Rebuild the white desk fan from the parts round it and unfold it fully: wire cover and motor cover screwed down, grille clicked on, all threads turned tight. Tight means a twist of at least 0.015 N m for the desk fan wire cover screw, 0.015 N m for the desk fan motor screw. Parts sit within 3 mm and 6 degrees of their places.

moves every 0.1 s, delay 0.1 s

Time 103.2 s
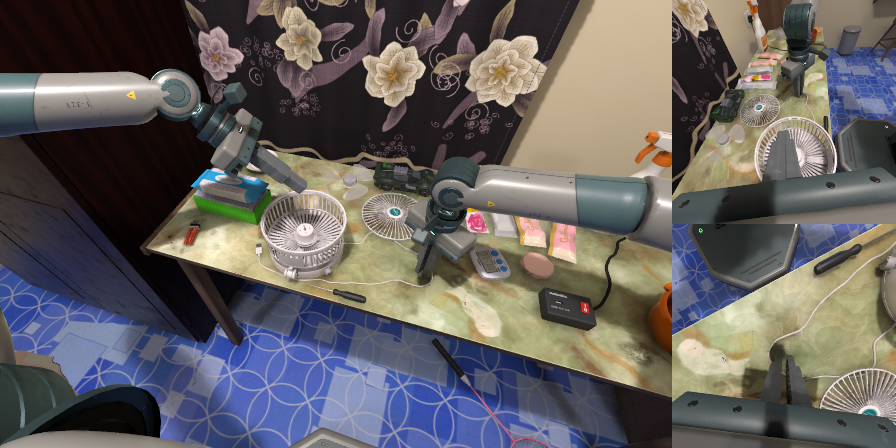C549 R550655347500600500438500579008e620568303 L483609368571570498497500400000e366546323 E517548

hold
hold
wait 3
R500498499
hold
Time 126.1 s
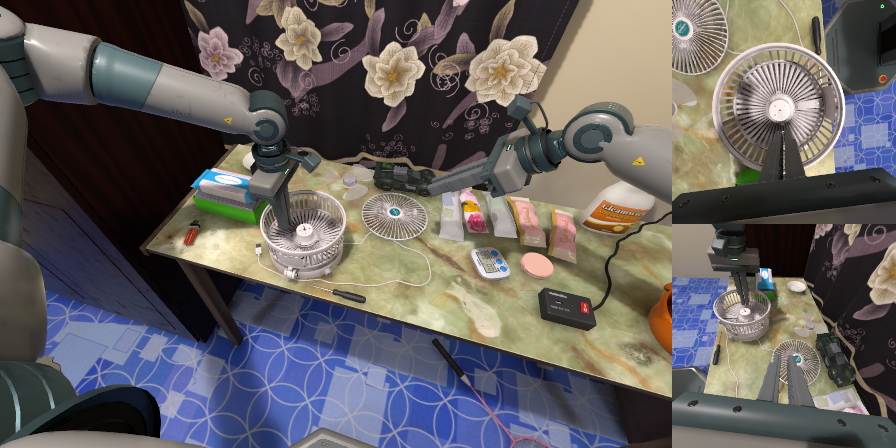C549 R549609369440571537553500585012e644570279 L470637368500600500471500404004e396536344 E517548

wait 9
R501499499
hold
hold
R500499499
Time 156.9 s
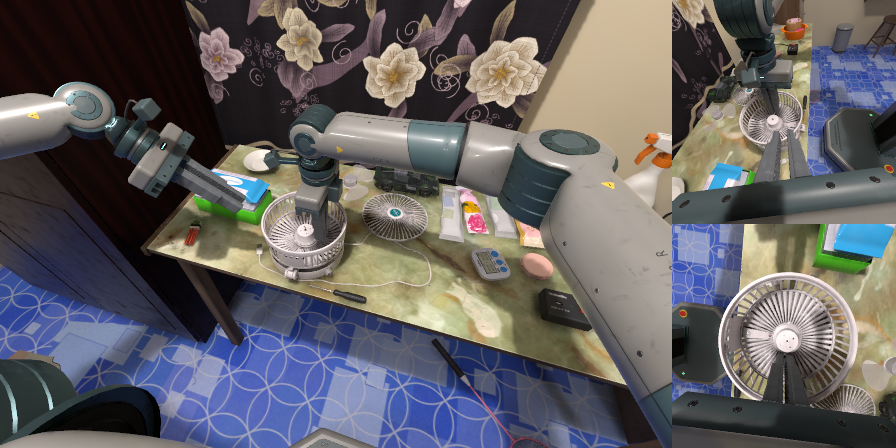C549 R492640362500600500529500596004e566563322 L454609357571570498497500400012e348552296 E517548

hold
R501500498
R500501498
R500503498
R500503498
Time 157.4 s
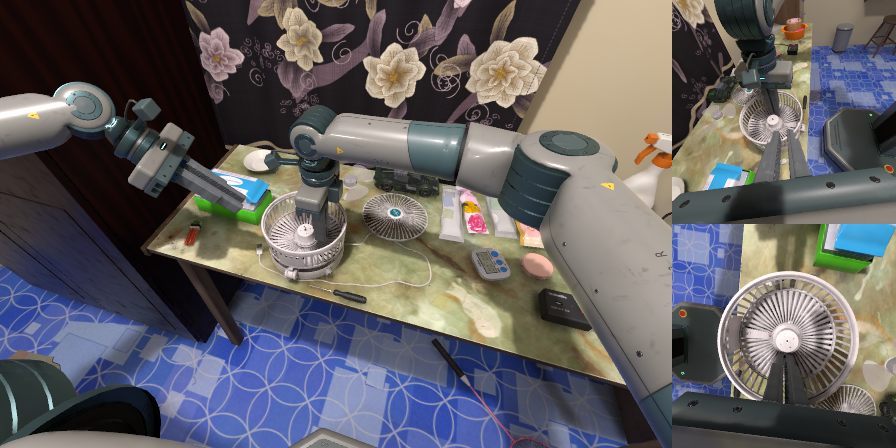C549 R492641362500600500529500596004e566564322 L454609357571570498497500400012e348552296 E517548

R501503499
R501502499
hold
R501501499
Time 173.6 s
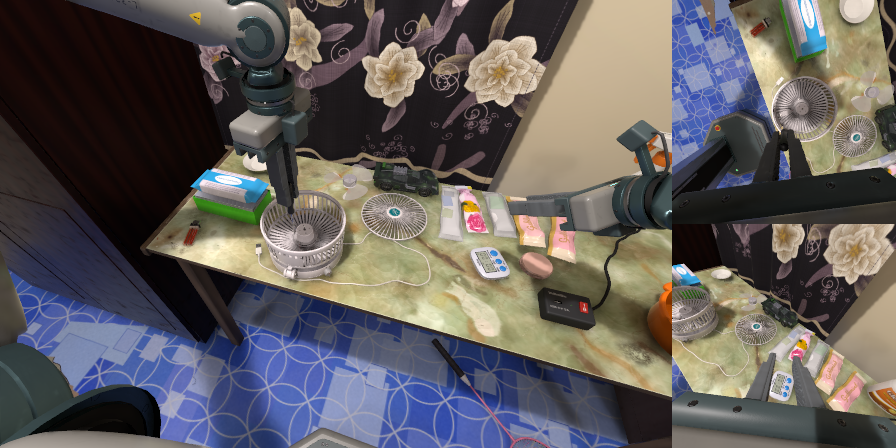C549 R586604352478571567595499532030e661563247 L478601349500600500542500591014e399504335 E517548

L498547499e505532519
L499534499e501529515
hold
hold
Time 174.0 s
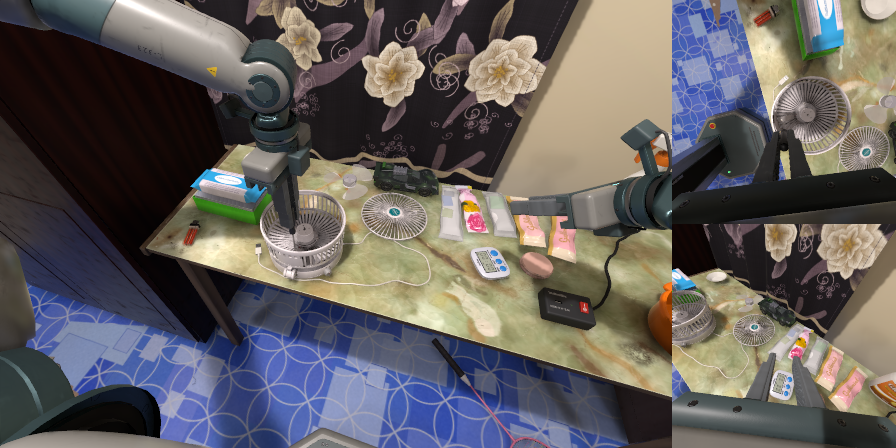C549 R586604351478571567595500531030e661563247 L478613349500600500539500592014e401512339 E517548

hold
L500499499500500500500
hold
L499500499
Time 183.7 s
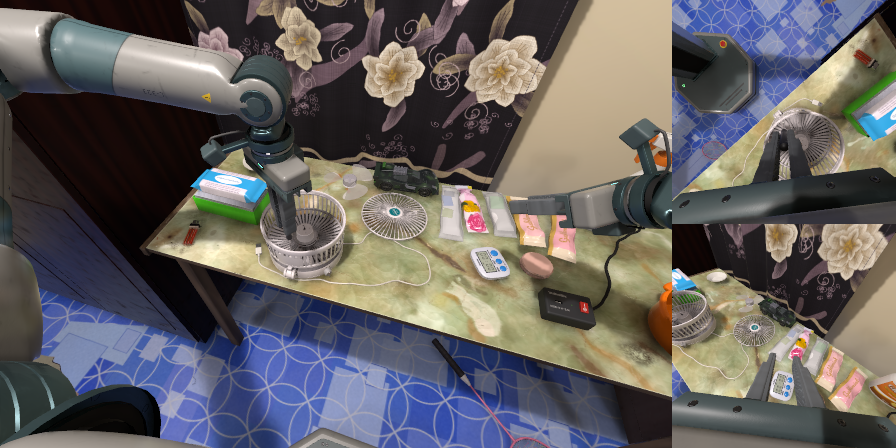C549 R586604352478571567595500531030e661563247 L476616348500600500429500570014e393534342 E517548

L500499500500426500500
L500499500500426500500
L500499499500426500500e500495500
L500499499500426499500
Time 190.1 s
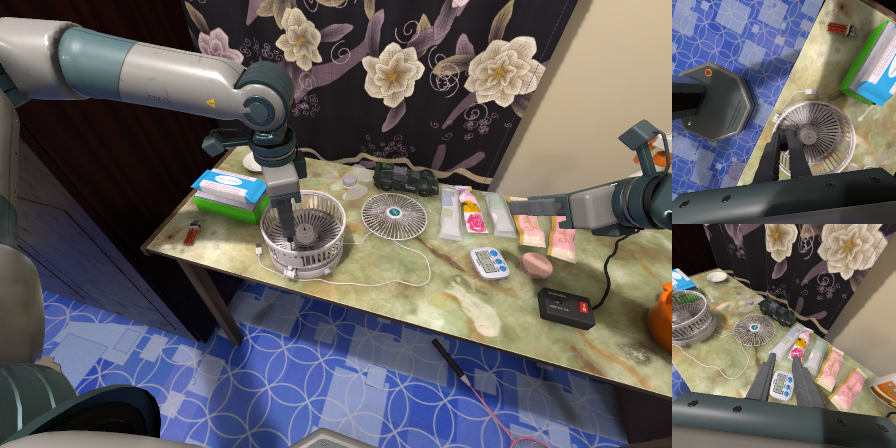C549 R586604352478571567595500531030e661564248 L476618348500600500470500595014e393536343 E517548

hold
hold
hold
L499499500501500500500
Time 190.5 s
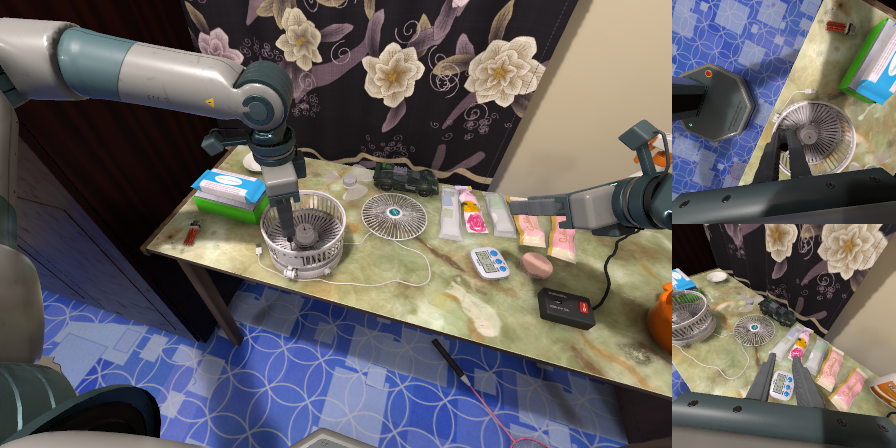C549 R586604352478571567595500531030e661564248 L476618348500600499471501596014e393537343 E517548

L499496500501496500500
L500495500501477500500
L500495499501454500500e502495500
L500496499500437500500e502494500
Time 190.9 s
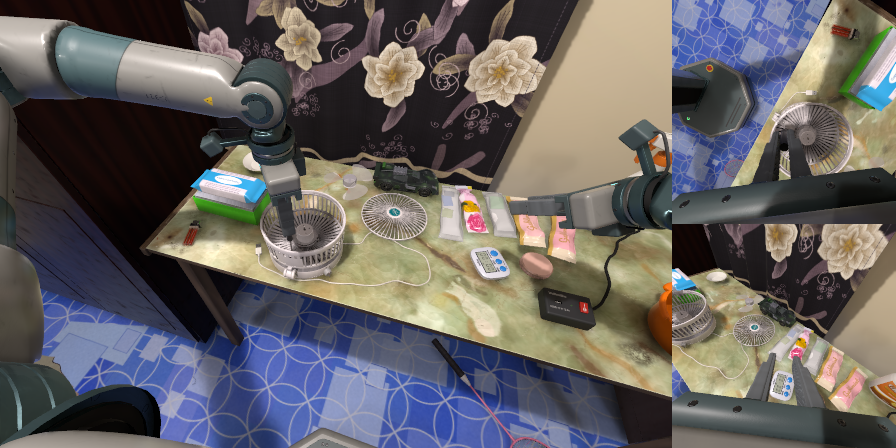C549 R586604352478571567595500531030e661563247 L476617348500600500459500591014e392536343 E517548

L499497499500430500500e503495500
L500497499500427500500
L500498499500426500500e501495500
L500499499500426500500
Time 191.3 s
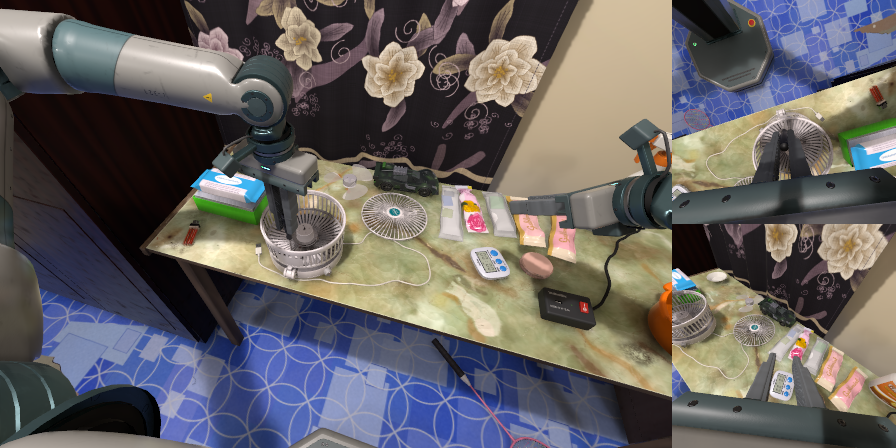C549 R586604352478571567595500531030e661563247 L476616348500600500403500525014e393534343 E517548

L499499499500426499500
L499499499500426500500e501496500
L499499499500426500500
L500499499500426500500e502493500
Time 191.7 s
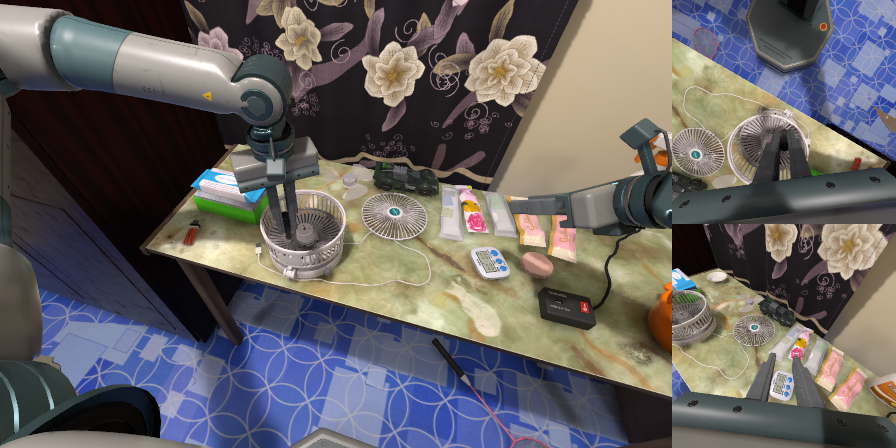C549 R586604352478571567595500531030e661563247 L476616348500600500411500454014e393533342 E517548

L500499499500426500500
L500499499500426500500
L500499499500426500500e502495500
L500499499501426500500
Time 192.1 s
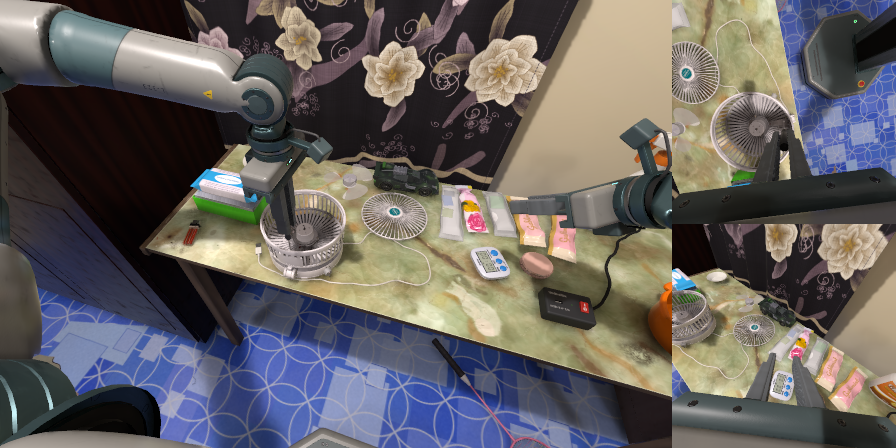C549 R586604352478571567595500531030e661563247 L476616348500600500475500403014e393531342 E517548

L500499500501426500500
L499500499500426500500e502495500
L499500499500426500500
L499499499500426500500
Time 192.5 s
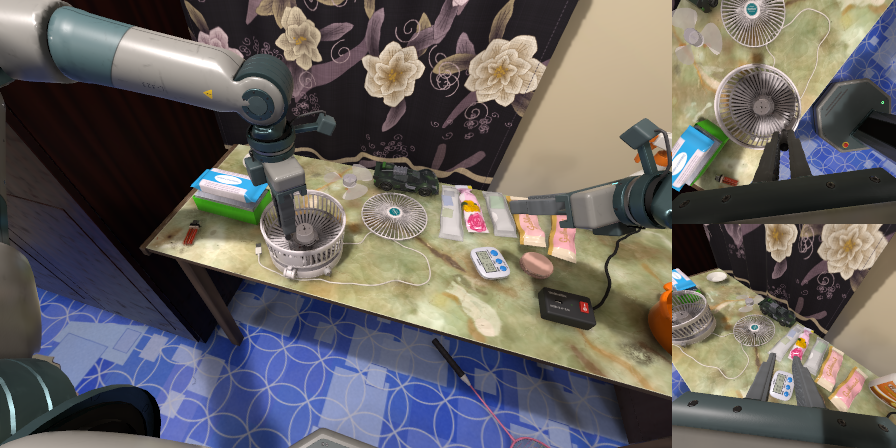C549 R586604352478571567595500531030e661563247 L476616348500600500556500417014e394530342 E517548

L500499499501426500500e502494500
L500499499501426500500
L500499499500426500500e502492499
L499499499500426500500
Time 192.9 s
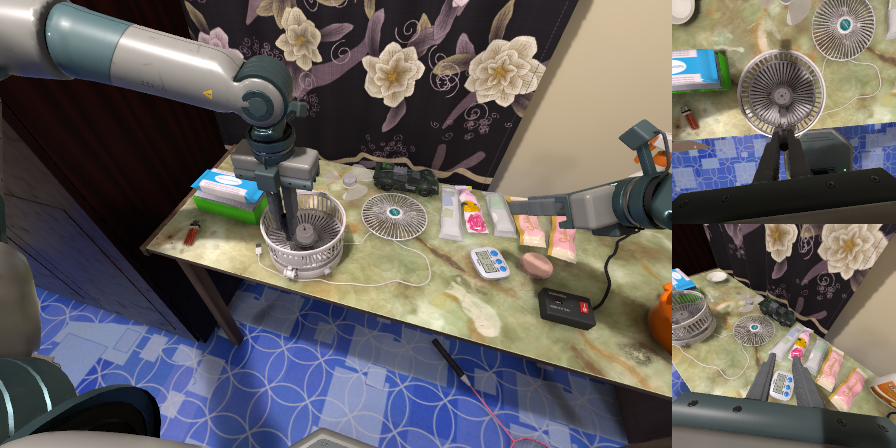C549 R586604352478571567595500531030e661563247 L476616348500600500600500497014e394527342 E517548

L499499500500426500500
L499499500500426500500e503494500
L499499499500426500500
L499499499500427500500
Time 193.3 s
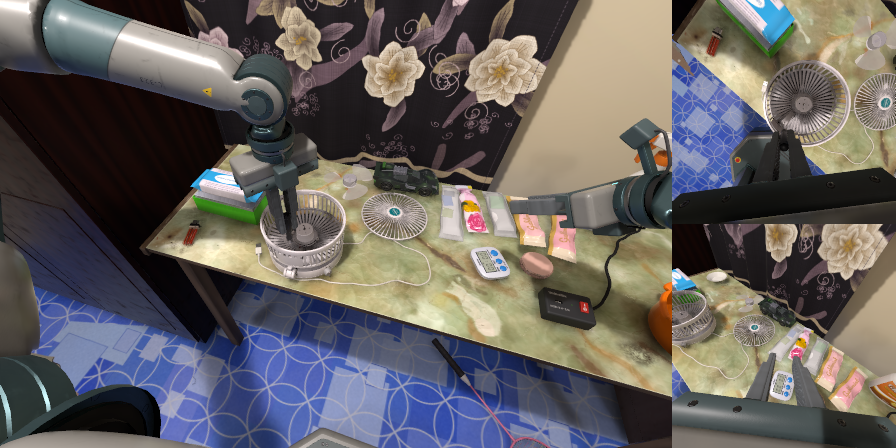C549 R586604352478571567595500531030e661563247 L476616348500600500569500572014e395525341 E517548

L499501499500443500500e503496500
L500502499500466500500
L500503499
L500503499
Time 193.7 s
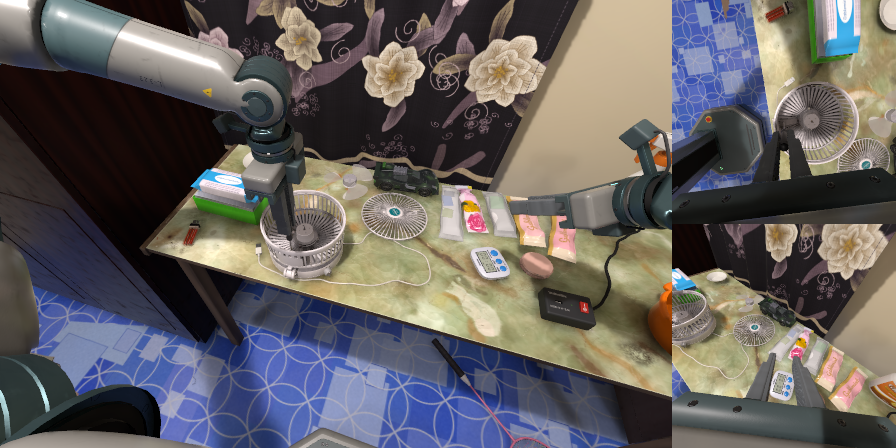C549 R586604352478571567595500531030e661563247 L476617348500600500527500596014e395524341 E517548

L500503499
L499503499
L499502499
L499502499
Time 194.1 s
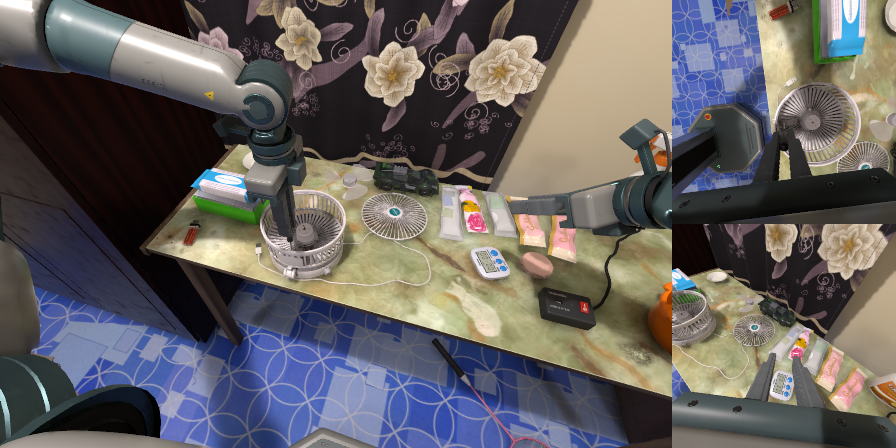C549 R586604352478571567595500531030e661563247 L476618348500600500525500597014e395525341 E517548

hold
hold
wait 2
L500502500500523500500
L500502500500546500500e500504502
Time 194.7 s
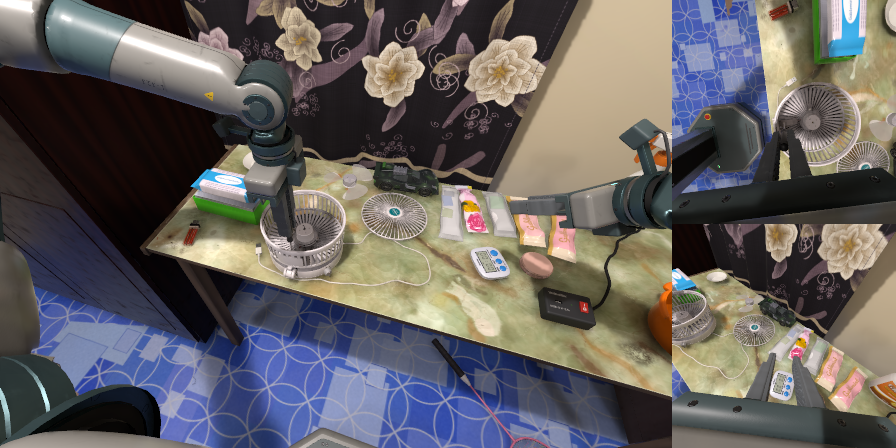C549 R586604352478571567595500531030e661563247 L476618348500600500526500597014e395525342 E517548

L499503500500565500500
L499503499501572499500
L499503499501574499500e499507501
L499503499501575500500
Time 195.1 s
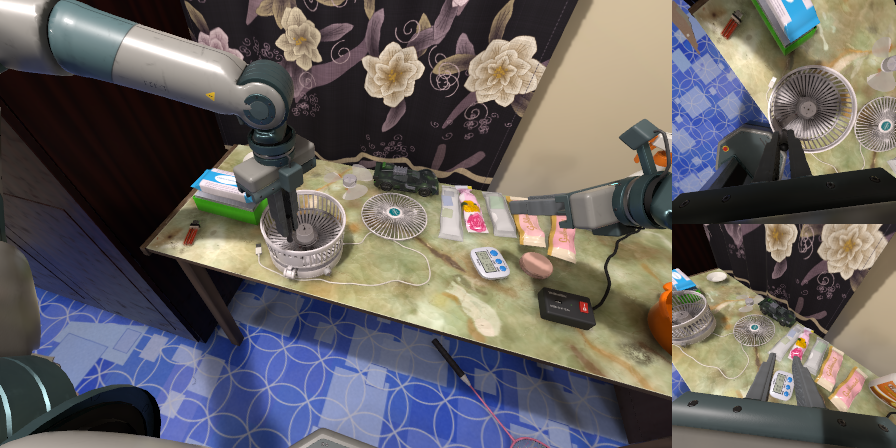C549 R586604352478571567595500531030e661564248 L476618348500600500581500558014e395527342 E517548

L499503500500575500500
L499503500500575500500e500507502
L499503500500575500500
L499503499500575500500
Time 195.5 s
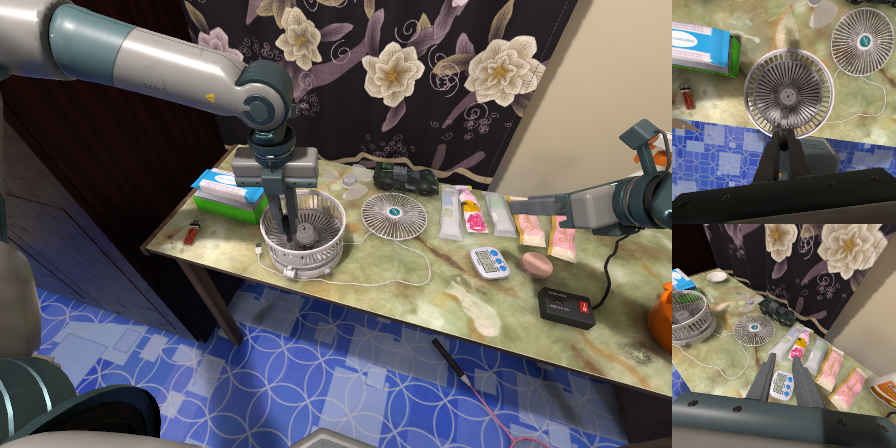C549 R586604352478571567595500531030e661563248 L476618349500600500598500478014e394528342 E517548

L499503499501575500500e500507502
L499503499501575500500
L499503499501575500500e499504501
L499503500500575500500
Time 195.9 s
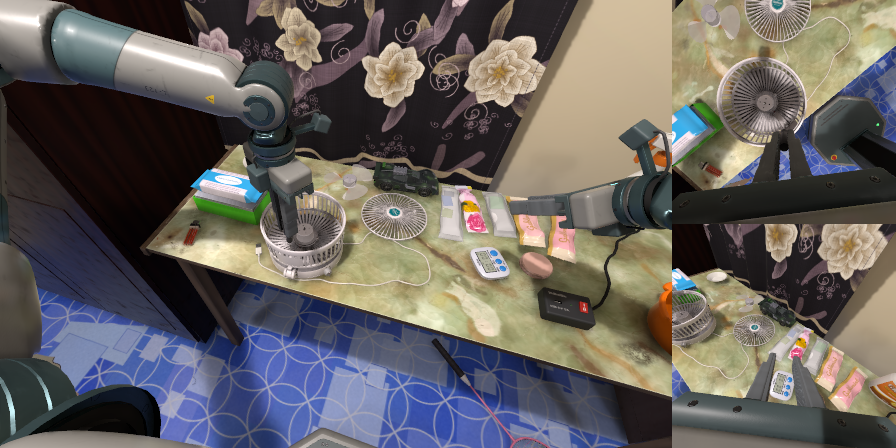C549 R586604352478571567595500531030e661564248 L476618348500600500557500418014e394530343 E517548

L499503500500574500500
L498503500500574500500e499506501
L498503500501575500500
L499503500501575500500
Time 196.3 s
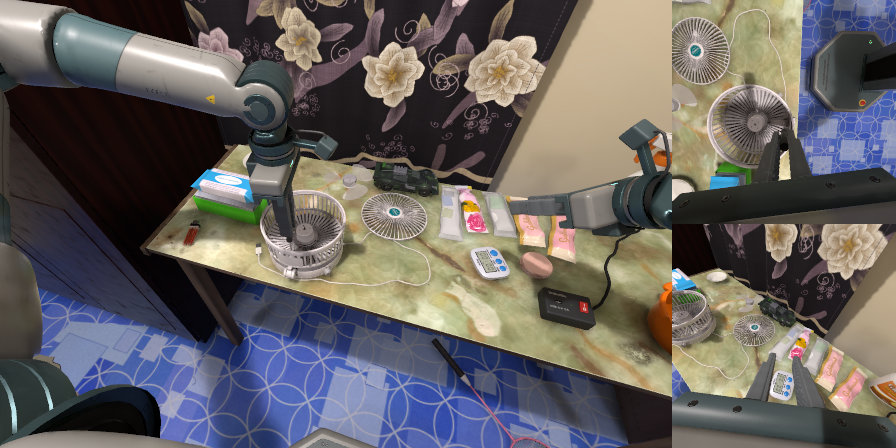C549 R586604352478571567595500531030e661563248 L476618348500600499478499403014e394531343 E517548

L499503500501575500500e501505502
L499503500501575500500
L499503500501575500500
L499503500501575500500e499504501
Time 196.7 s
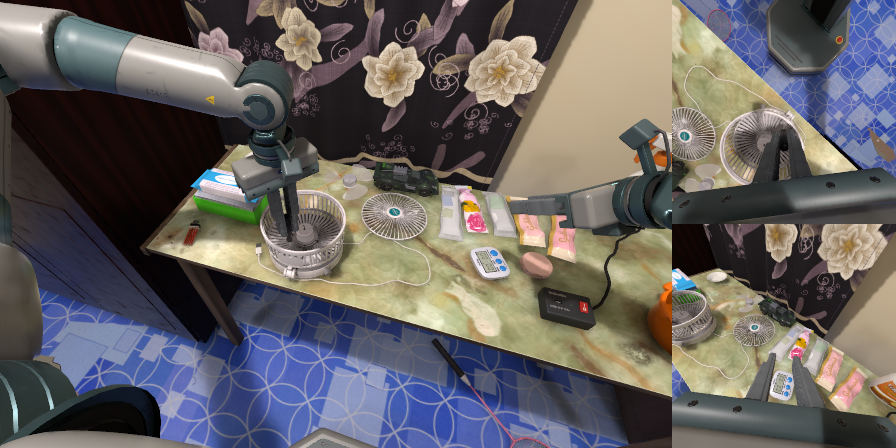C549 R586604352478571567595500531030e661564248 L476618348500600499408500462014e393533343 E517548

L499503500501575500500
L499503500501575500500
L499503500501575500500e499504501
L499503500501575499500
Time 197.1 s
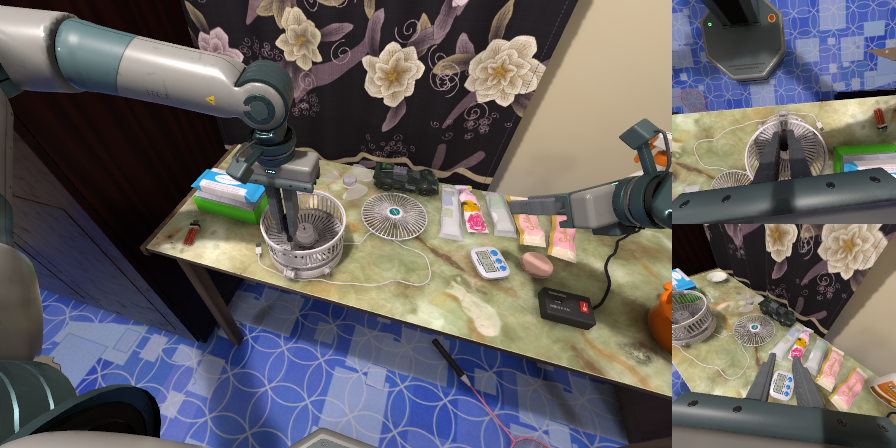C549 R586604352478571567595500531030e661563248 L476618348500600499406500534014e393533343 E517548

L499503500501574499500
L499503500501558500500
L499503500501535500500
hold
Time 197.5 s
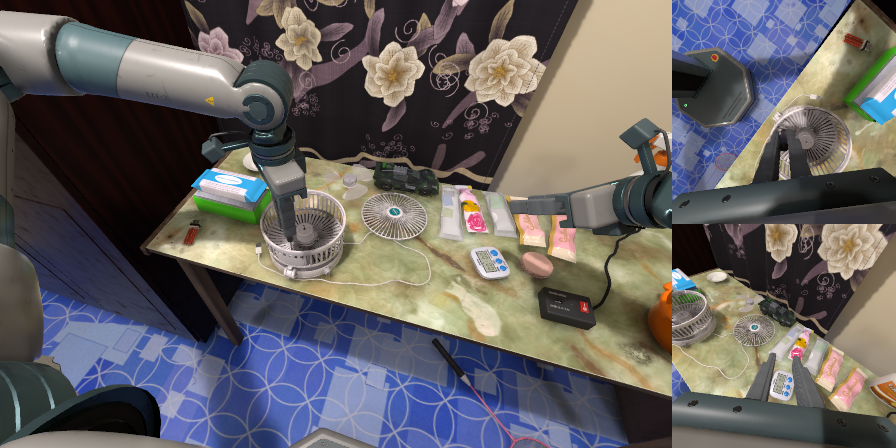C549 R586604352478571567595500531030e661563248 L476618348500600500459500591014e393535343 E517548

hold
hold
hold
hold
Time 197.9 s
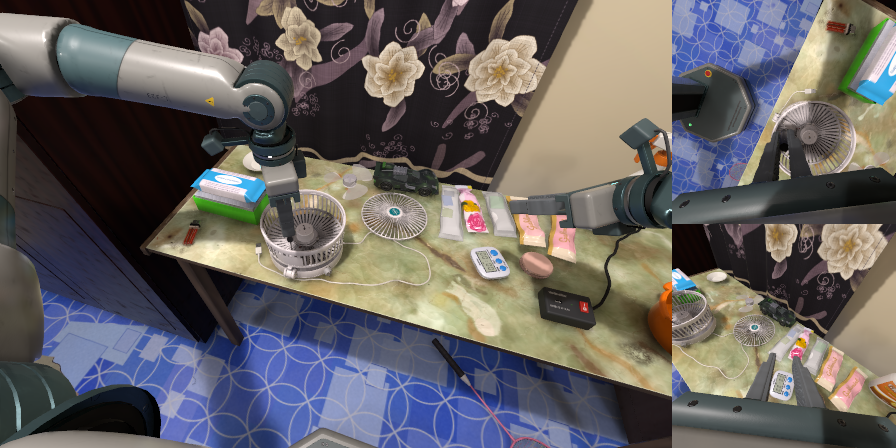C549 R586604352478571567595500531030e661563248 L476618348500600500471500596014e393535343 E517548

hold
hold
L499500500e501497500
L499497500500497500500
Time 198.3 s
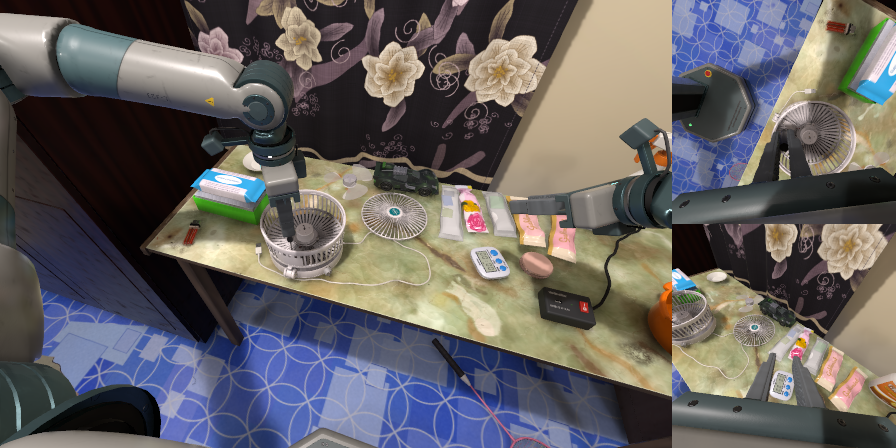C549 R586604352478571567595500531030e661563248 L476618348500600500471500596014e393535343 E517548

L499495500501477500500
L499495500501454500500
L500495499501437500500e502494500
L500497498500430500500e502493500
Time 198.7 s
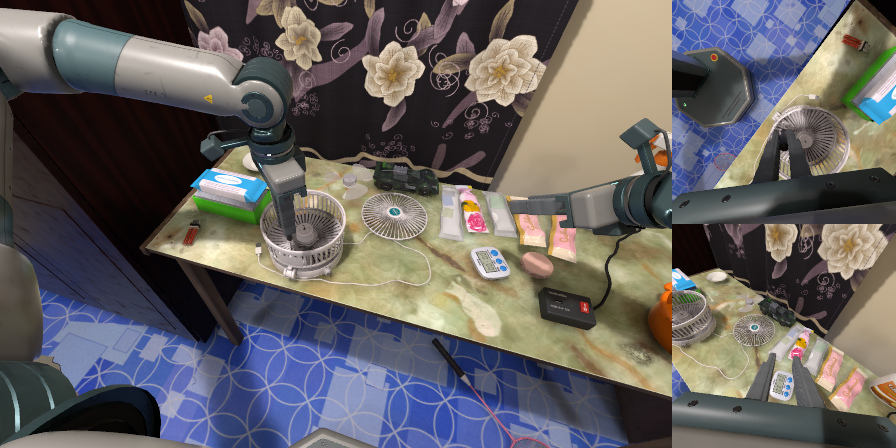C549 R586604352478571567595500531030e661563247 L476617348500600500436500577014e393534342 E517548

L500497499500427500500
L500498499500426500500
L500499499500426499500e502497500
L500499499500426499500
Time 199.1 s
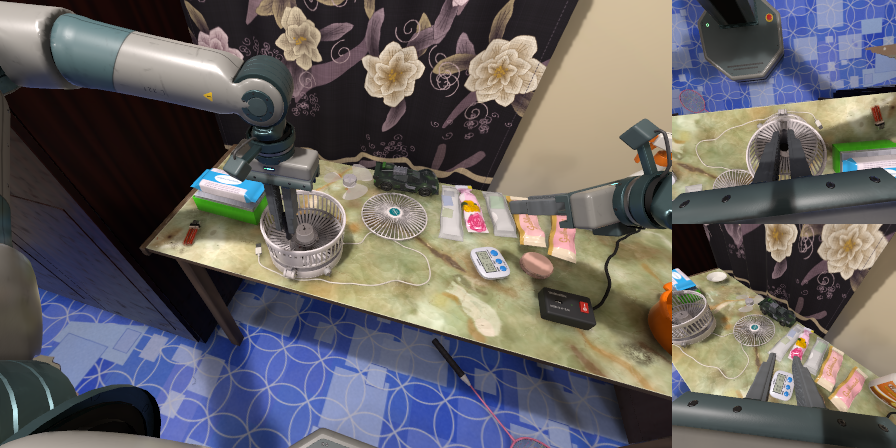C549 R586604352478571567595500531030e661563247 L476616348500600500401500515014e393532342 E517548

L500499499500426499500e501494499
L500499499500426500500
L500499499500426500500e503494500
L499500499500426500500
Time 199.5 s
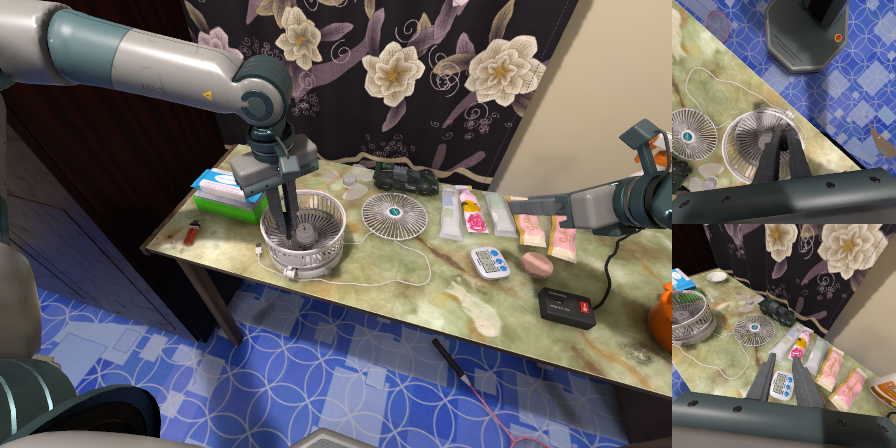C549 R586604352478571567595500531030e661563247 L476616348500600500423500436014e393530342 E517548

L499500499500426500500e502495500
L499499500500426500500
L500499500500426500500e502493500
L500499500500426500500
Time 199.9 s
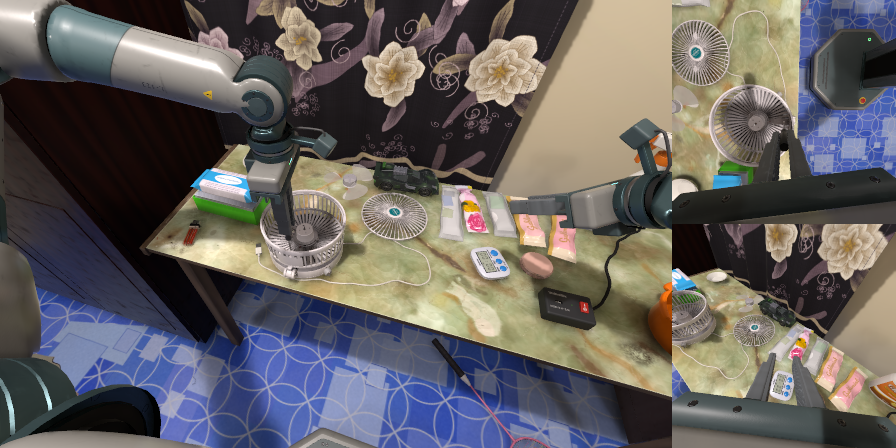C549 R586604352478571567595500531030e661563247 L476616348500600500496500400014e394529342 E517548

L500499499500426500500
L500499499500426500500e502495500
L499499499500426500500
L499499499501426500500e502492499
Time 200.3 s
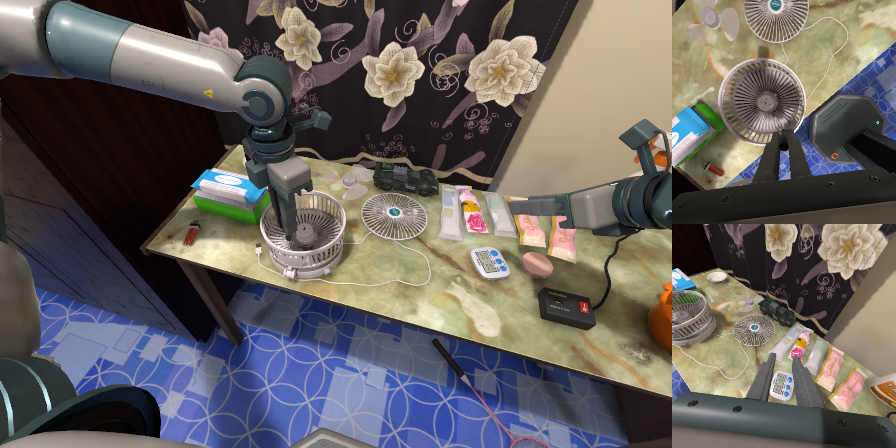C549 R586604352478571567595500531030e661563247 L476617348500600500579500438014e394527342 E517548

L499499499501426500500
L500499499500426500500e504493500
L499500499500426500500
L500499499500426500500
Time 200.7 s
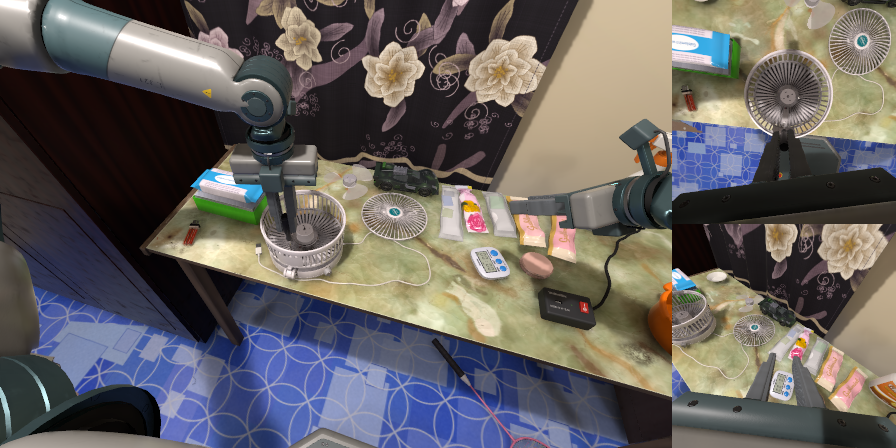C549 R586604352478571567595500531030e661563247 L476616348500600500600500507014e395525341 E517548

L499499499500426500500e504492499
L499499499500426500500
L499499499500427500500
L500500499500443500500
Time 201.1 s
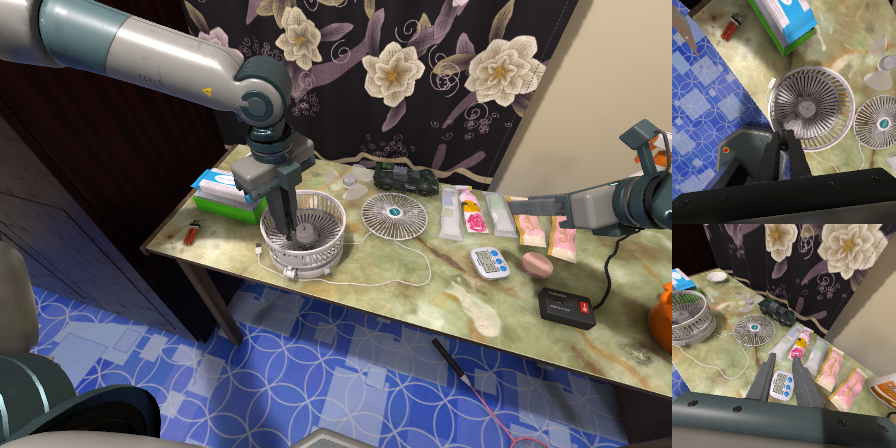C549 R586604352478571567595500531030e661563247 L476616348500600500552500585014e396522341 E517548

L500502499500466500500
L500503499
L500504499
L499503499500499500500
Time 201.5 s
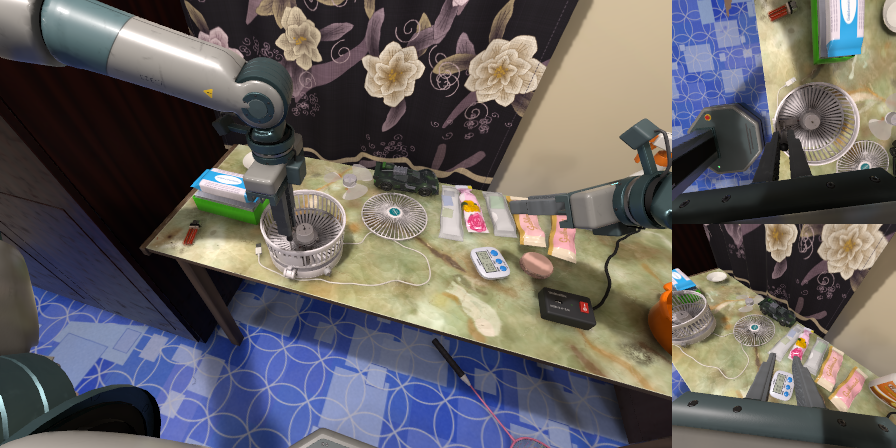C549 R586604352478571567595500531030e661563247 L476617348500600500525500597014e396522341 E517548

L499503499
hold
L499502500
hold
hold
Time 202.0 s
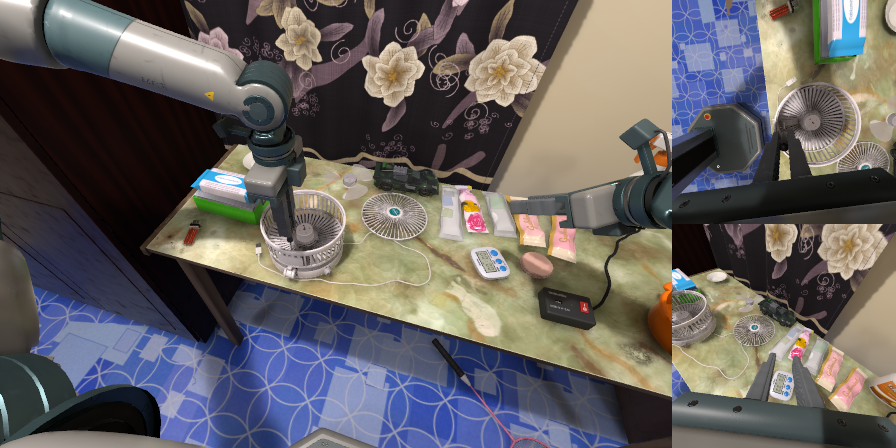C549 R586604352478571567595500531030e661563247 L476618348500600500525500597014e396523341 E517548

L500503500500523500500e498515504
L500503500501547500500
L499503499501565500500
L499503499500572499500e498512502
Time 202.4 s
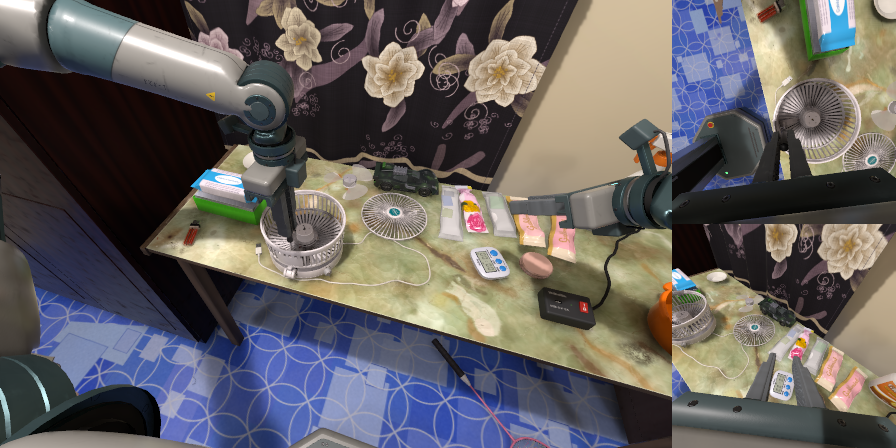C549 R586604352478571567595500531030e661564248 L476618348499600500552501586014e395527342 E517548

L499503499500574499500
L499503500500575500500e498506501
L499503499500575500500
L499503499500575500500
